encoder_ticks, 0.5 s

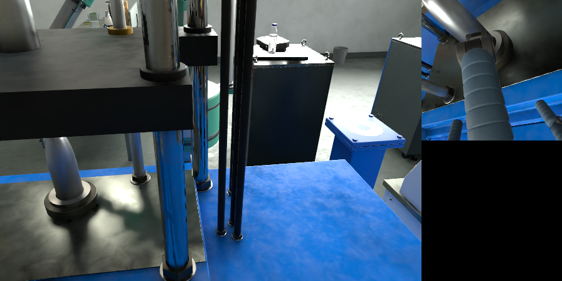R joints 67 -5 65 80 72 71 -138, 505 -445 170, 82 36 -44, 40 -92 0, 128. Torso joints 164. Camera 1440 -71 644, -86 12 -49, 13 99 0
2813,1996,2787,2959,2868,2854,482,128,164

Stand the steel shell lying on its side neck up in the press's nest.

2829,1988,2778,2965,2831,2852,495,128,164
